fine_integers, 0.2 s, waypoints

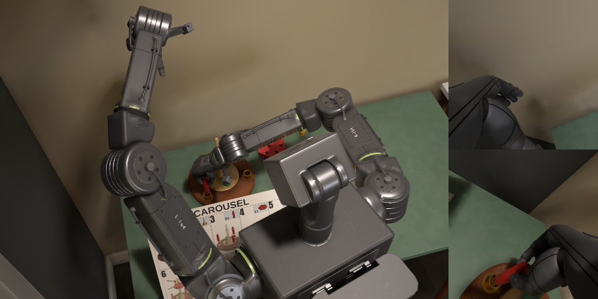R 505 53 115, 0 0 -100, 64 77 0, 5, tips 13 26 104, 13 50 105, 6 38 53, -8 36 47, -18 35 43. L 581 102 587, 0 0 -100, -100 0 0, 81, tips 13 10 103, 18 -89 104, 3 -90 105, -11 -90 102, -24 -88 86. Base. Camera -310 340 1439, 54 -24 -80, -48 -87 -6
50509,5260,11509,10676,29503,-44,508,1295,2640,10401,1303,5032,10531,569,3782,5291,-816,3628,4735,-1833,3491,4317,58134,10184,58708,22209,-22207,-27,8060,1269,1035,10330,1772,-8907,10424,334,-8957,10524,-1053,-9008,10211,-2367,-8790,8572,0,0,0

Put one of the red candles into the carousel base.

50429,5185,10843,10672,29474,96,0,1450,3960,9960,1505,3641,10033,563,3754,5292,-826,3569,4786,-1807,3493,4316,58129,10166,58712,22209,-22207,-26,8060,1269,1035,10330,1772,-8907,10424,334,-8957,10524,-1053,-9008,10211,-2367,-8790,8572,2,3,-1
